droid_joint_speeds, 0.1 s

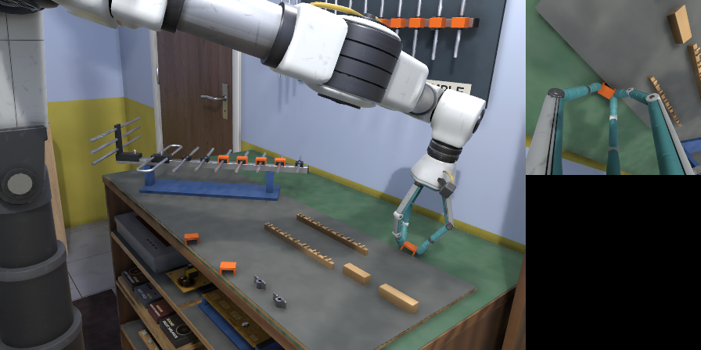R joints 70 32 -83 53 92 -76 -91, 677 -285 31, -8 22 -97, -32 92 23, 18, tips 0 -33 201, 4 4 199, -6 4 199. Torso joints 486. Base. Camera -78 -752 453, 58 75 -32, 79 -61 2

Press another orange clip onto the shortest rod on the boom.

[0.22, 0.05, -0.04, 0.38, -0.23, -0.15, -0.10, 0.91, 0.000, 0.000, 0.000, 0.000, 0.000, 0.000, 0.000, 0.000, 0.000, 0.000, 0.000, 0.000, 0.00]
